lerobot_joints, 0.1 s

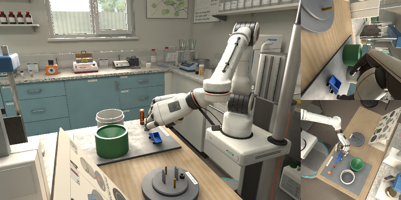R joints -36 8 112 -87 80 27, 567 96 94, 0 -75 -67, 100 0 0, 43, tips 22 22 177, 22 111 178, 9 62 106, -14 57 94, -31 56 85. Torso joints 419. Camera 866 819 469, -33 -89 -32, -94 35 -1
{"j1.pos": -36.1, "j2.pos": 7.6, "j3.pos": 112.0, "j4.pos": -87.4, "j5.pos": 80.0, "j6.pos": 27.4, "grip.pos": 32, "thumb_x.pos": 21.8, "thumb_y.pos": 22.0, "thumb_z.pos": 176.7, "index_x.pos": 21.6, "index_y.pos": 111.4, "index_z.pos": 178.3, "middle_x.pos": 8.5, "middle_y.pos": 61.9, "middle_z.pos": 105.6, "ring_x.pos": -14.2, "ring_y.pos": 57.0, "ring_z.pos": 93.9, "little_x.pos": -30.6, "little_y.pos": 55.7, "little_z.pos": 84.7, "t1.pos": 419.3}

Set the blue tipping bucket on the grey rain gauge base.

{"j1.pos": -35.2, "j2.pos": 7.7, "j3.pos": 114.2, "j4.pos": -87.9, "j5.pos": 77.8, "j6.pos": 30.0, "grip.pos": 28, "thumb_x.pos": 21.8, "thumb_y.pos": 26.0, "thumb_z.pos": 176.7, "index_x.pos": 21.6, "index_y.pos": 106.4, "index_z.pos": 178.3, "middle_x.pos": 8.5, "middle_y.pos": 61.8, "middle_z.pos": 105.0, "ring_x.pos": -14.3, "ring_y.pos": 57.1, "ring_z.pos": 94.0, "little_x.pos": -30.0, "little_y.pos": 55.6, "little_z.pos": 83.9, "t1.pos": 419.3}
